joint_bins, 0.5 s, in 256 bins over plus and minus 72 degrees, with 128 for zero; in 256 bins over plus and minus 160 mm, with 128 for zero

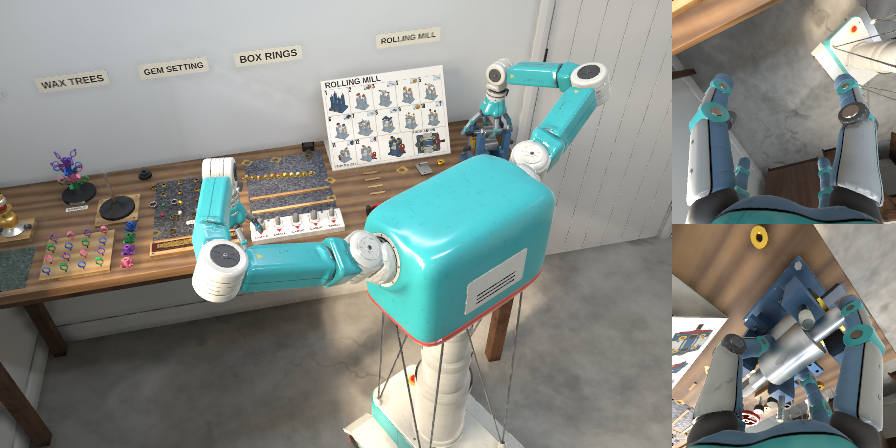R joints 108 102 -115 101 -70 74 37, 395 -516 128, 2 6 -100, -91 41 1, 33, tips 0 -22 122, 77 0 121, 0 24 122, -85 0 116. L joints 124 104 -109 117 -68 92 -57, 349 431 227, 1 0 -100, 0 -100 0, 126, tips 0 73 123, 73 0 123, 0 -73 123, -73 0 123. Torso joints 416. Base. Camera -717 810 1252, 63 -40 -67, -58 -82 -5

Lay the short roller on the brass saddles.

126 124 127 130 122 127 135 36 128 128 128 128 128 128 128 128 128 128 128 128 128 128 128 128 128 128 128 255 128 128 128 128 128 128 128 128 128 128 128 128 128 128 128 128
